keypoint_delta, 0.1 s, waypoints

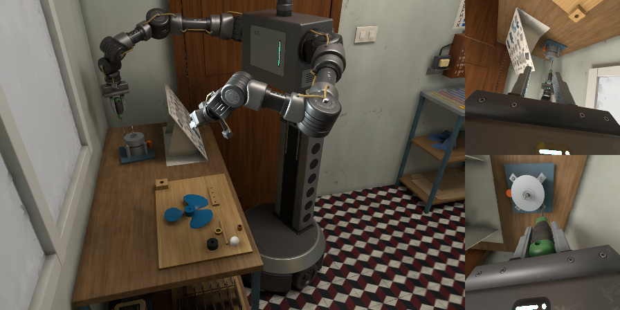R -534 613 1438, 0 100 0, -84 0 -54, 33. L -126 515 1069, -45 62 64, -82 0 -57, 40. Base. Camera 842, -1 52 86, 100 2 0

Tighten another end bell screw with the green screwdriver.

R502506500494500473504499527 L501501500500499500500499500 B500500500
